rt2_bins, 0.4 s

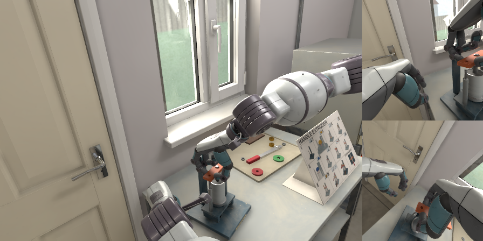R 728 -252 184, 2 4 -100, 94 -34 1, 11, tips 25 36 133, 26 79 135, 9 56 79. L 833 -164 116, 0 -48 -88, -79 54 -30, 20, tips 22 -38 153, 30 -78 154, 6 -78 155. Base. Camera 575 329 663, 34 -84 -42, -94 -33 -9

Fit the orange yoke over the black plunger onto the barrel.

0 128 128 111 128 128 128 255 128 128 128 128 128 128 128 128 128 128 128 128 128 128 128 213 128 128 128 128 128 128 128 128 128 128 128 128
